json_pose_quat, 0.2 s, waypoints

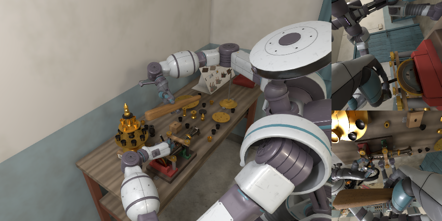R 579 -106 335, -66 75 5, -35 -25 -90, 29, tips 4 35 150, 31 80 154, 7 89 156. L 591 -31 156, 27 -91 -32, 89 36 -27, 0, tips 25 -44 133, 28 -66 136, 9 -56 79. Base. Camera 113 775 983, 41 -72 -56, -89 -45 -7
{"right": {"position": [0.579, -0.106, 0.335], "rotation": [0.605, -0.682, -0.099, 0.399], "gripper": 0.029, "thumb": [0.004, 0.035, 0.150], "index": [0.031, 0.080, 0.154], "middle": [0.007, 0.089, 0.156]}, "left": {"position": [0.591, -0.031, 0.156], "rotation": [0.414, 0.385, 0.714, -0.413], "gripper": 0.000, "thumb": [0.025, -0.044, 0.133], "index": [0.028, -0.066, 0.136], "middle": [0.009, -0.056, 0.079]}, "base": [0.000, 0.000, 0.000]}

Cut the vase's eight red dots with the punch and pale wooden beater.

{"right": {"position": [0.582, -0.109, 0.335], "rotation": [0.603, -0.685, -0.102, 0.396], "gripper": 0.015, "thumb": [0.010, 0.055, 0.145], "index": [0.030, 0.068, 0.150], "middle": [0.007, 0.077, 0.153]}, "left": {"position": [0.591, -0.031, 0.159], "rotation": [0.414, 0.385, 0.714, -0.412], "thumb": [0.028, -0.057, 0.128], "index": [0.031, -0.050, 0.124], "middle": [0.009, -0.055, 0.079]}}
